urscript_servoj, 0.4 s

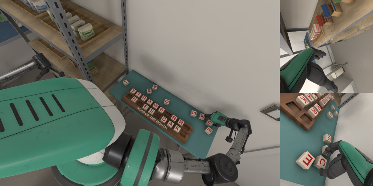R joints 49 77 -57 52 129 -72 -111, 440 -586 41, 21 -8 -97, 38 93 0, 46, tips 15 16 125, 24 77 126, 6 77 125, -10 40 66, -22 39 59. L joints 72 116 -68 135 54 -89 23, 266 546 220, -43 57 -70, -90 -35 27, 96, tips 15 12 123, 21 -106 124, 4 -106 125, -13 -107 122, -28 -104 102. Torso joints 307. Base. Camera -17 -186 879, 50 14 -85, 35 -94 5
servoj([0.8517, 1.3369, -0.9879, 0.9067, 2.2595, -1.2568, -1.9450]) # right
rq_move(134) # right
set_thumb([0.015, 0.016, 0.125]) # right
set_index([0.024, 0.077, 0.126]) # right
set_middle([0.006, 0.077, 0.125]) # right
set_ring([-0.010, 0.040, 0.066]) # right
set_little([-0.022, 0.039, 0.059]) # right
servoj([1.2503, 2.0207, -1.1785, 2.3521, 0.9494, -1.5603, 0.4073]) # left
rq_move(0) # left
set_thumb([0.015, 0.012, 0.123]) # left
set_index([0.021, -0.106, 0.124]) # left
set_middle([0.004, -0.106, 0.125]) # left
set_ring([-0.013, -0.107, 0.122]) # left
set_little([-0.028, -0.104, 0.102]) # left
set_torso([0.307])
set_base([0.000, 0.000, 0.0000])

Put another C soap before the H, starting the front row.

servoj([0.8384, 1.3115, -0.9868, 0.8724, 2.2614, -1.2505, -1.9701]) # right
rq_move(152) # right
set_thumb([0.015, 0.021, 0.124]) # right
set_index([0.024, 0.073, 0.125]) # right
set_middle([0.006, 0.074, 0.125]) # right
set_ring([-0.010, 0.041, 0.066]) # right
